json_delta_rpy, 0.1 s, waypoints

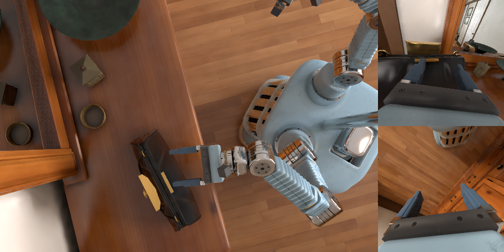R 424 -202 914, 0 0 -100, 0 100 0, 94. L 451 449 1146, 79 59 -14, 60 -80 0, 73. Camera 453 378 2125, 2 -4 -100, -86 -50 0

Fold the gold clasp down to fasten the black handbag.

{"right": {"position": {"x": -0.1, "y": 0.1, "z": 0.0}, "rotation": {"roll": 0.0, "pitch": -0.1, "yaw": 0.0}}, "left": {"position": {"x": -8.6, "y": 11.2, "z": 20.6}, "rotation": {"roll": 0.0, "pitch": -0.1, "yaw": 0.4}}}
